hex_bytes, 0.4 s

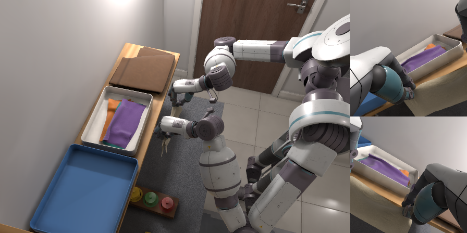R 42 1096 853, -30 95 0, -93 -30 22, 0, tips 20 44 153, 30 59 154, 8 58 153. L -1 1095 681, -28 95 14, 93 30 -22, 0, tips 19 -47 154, 30 -62 155, 6 -64 154. Base. Camera 1522, 3 82 58, 100 -4 0

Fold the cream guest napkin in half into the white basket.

8BD9656867B08007FAFF780080080080080080080080080077369366E865811801FFF800800800800800800800800800800800800
